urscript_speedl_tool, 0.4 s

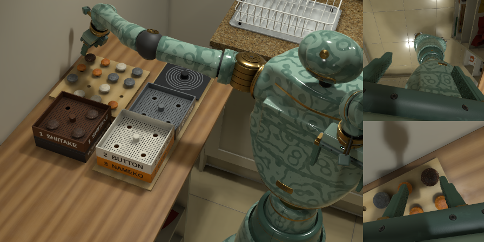R -294 1235 1608, -34 90 26, 58 -1 81, 58. L 411 949 790, 0 100 0, -79 0 62, 110. Base. Camera 1327, 3 71 71, 100 -5 0

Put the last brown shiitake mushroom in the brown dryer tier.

speedl(in_tool([0.006, 0.029, 0.050, -0.01, 0.03, 0.02]), a=5) # right
rq_move(121) # right
speedl(in_tool([0.000, 0.000, 0.000, 0.00, 0.00, 0.00]), a=5) # left
rq_move(0) # left
set_base([0.000, 0.000, 0.000])
